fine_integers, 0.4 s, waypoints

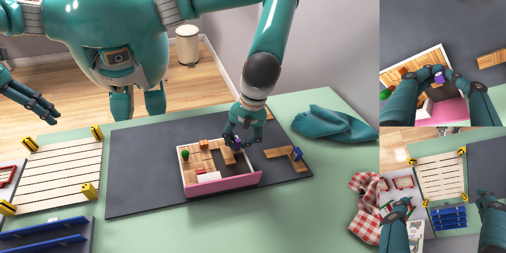R 510 -117 223, 0 0 -100, 0 100 0, 126, tips 0 -75 146, 12 74 147, -12 74 147. L 501 393 57, 1 -8 -100, 34 94 -7, 6, tips 0 12 145, 12 -8 145, -12 -14 147. Base. Camera 867 251 542, -68 1 -74, 7 100 -4
50982,-11740,22336,-22,-31414,-7,12610,0,-7488,14559,1151,7363,14674,-1152,7363,14674,50050,39343,5674,5315,30665,-1113,582,0,1205,14455,1151,-788,14506,-1152,-1388,14669,0,0,0

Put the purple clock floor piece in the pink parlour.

50982,-11735,22356,-22,-31414,-6,12610,0,-7487,14560,1152,7360,14675,-1151,7360,14675,50009,39437,5953,5315,30664,-1117,1296,0,1604,14497,1151,-1197,14524,-1151,-1715,14691,6,-1,1
